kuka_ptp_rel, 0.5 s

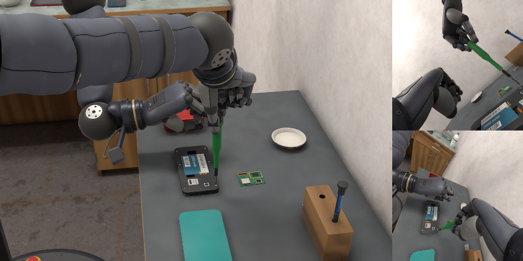R joints 56 50 -79 97 90 -45 -40, 494 -153 1028, 2 1 -100, 26 97 2, 2, tips 16 35 124, 16 59 125, 6 45 63, -10 43 56, -22 42 50. L joints 21 -2 -86 60 -75 -90 107, 485 -38 959, 84 25 -49, -51 3 -86, 0, tips 21 -44 80, 18 -48 125, 6 -43 74, -10 -40 67, -22 -39 60. Torso joints 920. Base. Camera 509 -868 1489, -6 83 -56, 100 7 -1

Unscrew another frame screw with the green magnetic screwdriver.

R: PTP_REL {A1 -23.17, A2 -3.62, A3 22.64, A4 14.43, A5 -53.88, A6 -13.38, A7 65.09}
R: GRIP(0.0)
L: PTP_REL {A1 -0.03, A2 -0.03, A3 -0.02, A4 -0.08, A5 -0.03, A6 -0.02, A7 0.06}
